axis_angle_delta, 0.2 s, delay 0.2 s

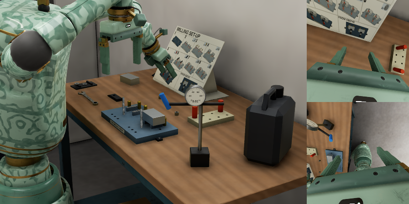R 397 -334 333, -1 0 -100, -61 -79 0, 110. L 515 259 127, 46 32 -83, 57 -82 0, 68. Base. Camera 525 -1628 716, -3 93 -35, 100 3 -1

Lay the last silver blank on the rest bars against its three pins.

right position: 0.0 0.0 0.0
left position: -2.3 4.9 -1.1; rotation: 0.00 0.03 1.00 18.2
base: 0.0 0.0 0.0
